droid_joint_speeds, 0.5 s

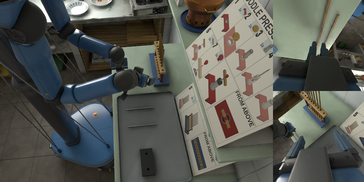R joints 17 -12 131 41 -96 -55, 425 -171 237, 46 54 -70, 77 -64 1, 94. L joints -42 -2 95 -17 -103 -58, 343 63 37, 5 34 -94, -99 13 0, 17. Torso joints 831. Base. Camera 278 -732 978, 11 55 -83, 97 -23 -2

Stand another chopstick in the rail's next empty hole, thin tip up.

[0.00, 0.00, 0.00, 0.00, 0.00, 0.00, 0.00, -0.05, 0.04, -0.17, 0.02, 0.10, 0.09, 0.82, 0.000, 0.000, 0.000, 0.000]
